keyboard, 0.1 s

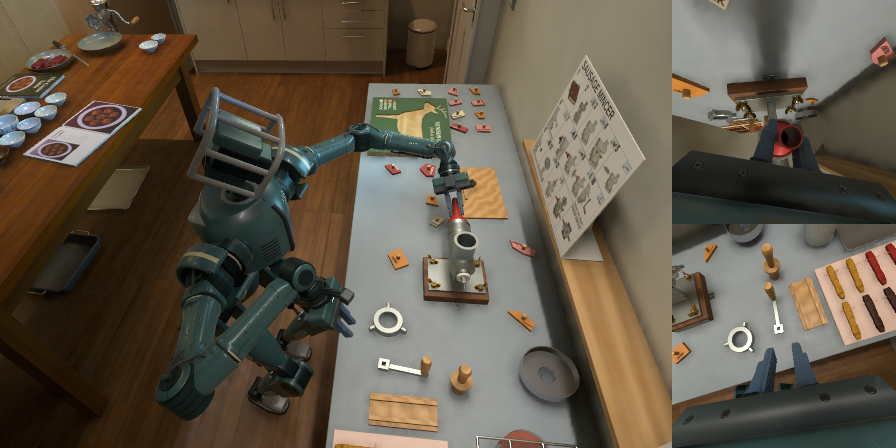R -15 891 509, 49 87 -11, -22 0 -98, 23. L 337 985 961, 10 55 -83, 93 -34 -11, 21. Base. Camera 1118, -4 73 69, 100 5 0

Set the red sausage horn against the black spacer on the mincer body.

L> a1 s6 x9
